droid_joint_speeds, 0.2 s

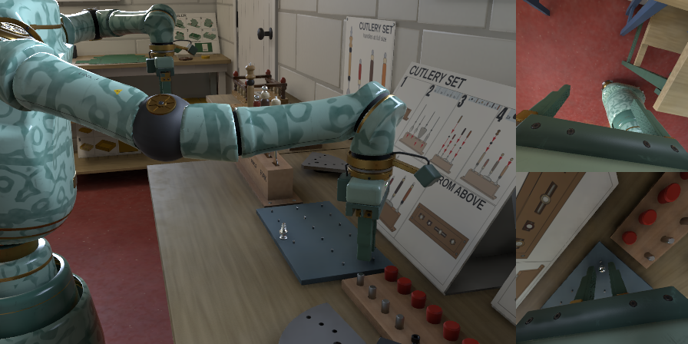R joints 80 42 -49 45 98 -116 -111, 625 -481 29, 1 -1 -100, -57 -82 0, 23. L joints 108 77 -91 132 -123 113 -161, 388 317 120, 0 0 -100, 0 -100 0, 110. Torso joints 228. Base. Camera 295 -1134 402, 22 92 -33, 97 -24 -1

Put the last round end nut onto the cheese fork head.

[-0.02, -0.03, 0.00, -0.06, -0.05, 0.07, -0.07, 0.79, 0.00, 0.00, 0.00, 0.00, 0.00, 0.00, 0.00, 0.00, 0.000, 0.000, 0.000, 0.00]
